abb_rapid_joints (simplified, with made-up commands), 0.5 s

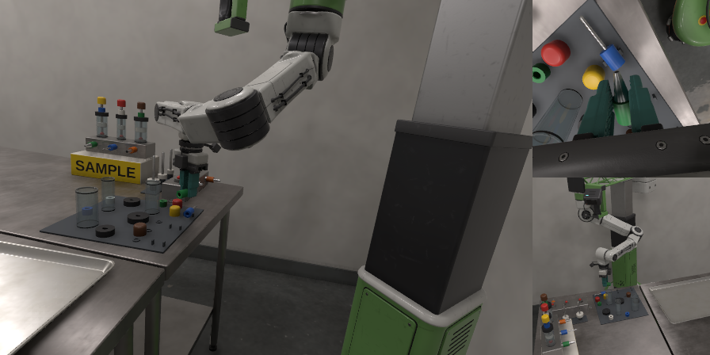R joints -126 65 108 123 -59 -89 -115, 489 254 93, 0 1 -100, -91 -41 0, 22. Torso joints 557. Base. Camera -314 545 373, 79 -56 -24, -55 -83 12
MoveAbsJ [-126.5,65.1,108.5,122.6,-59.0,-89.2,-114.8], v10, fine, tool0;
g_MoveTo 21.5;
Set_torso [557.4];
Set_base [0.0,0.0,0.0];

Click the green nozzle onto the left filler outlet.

MoveAbsJ [-103.4,63.2,111.0,119.4,-56.3,-86.7,-95.4], v300, fine, tool0;
g_MoveTo 9.5;
Set_base [-0.1,0.0,0.0];
